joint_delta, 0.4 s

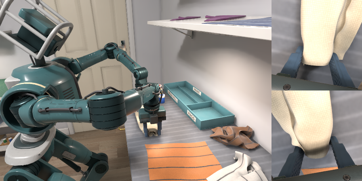R joints 102 34 -110 98 99 -76 -29, 471 -139 16, 0 1 -100, 100 -1 0, 50. L joints 106 25 -115 96 104 -71 -25, 466 94 15, -1 -1 -100, -100 -1 1, 48. Torso joints 267. Base. Camera 345 -774 498, 9 92 -39, 99 -13 -7

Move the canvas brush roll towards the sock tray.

R500501500501500500501493 L502498498503495501506494 B500500500
